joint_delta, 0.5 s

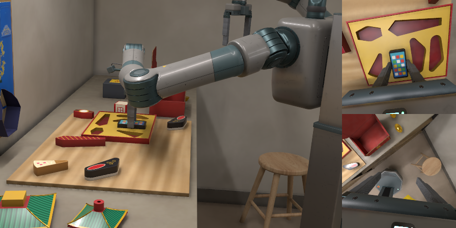R joints 115 35 -88 111 -65 97 -101, 504 -134 320, 0 0 -100, 0 -100 0, 128. L joints 45 67 -43 115 77 -100 84, 499 442 45, 0 0 -100, 70 -71 0, 53. Torso joints 653. Base. Camera -803 1483 545, 70 -67 -27, -68 -73 5

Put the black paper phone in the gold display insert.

L498498499497497503498515 B500500500
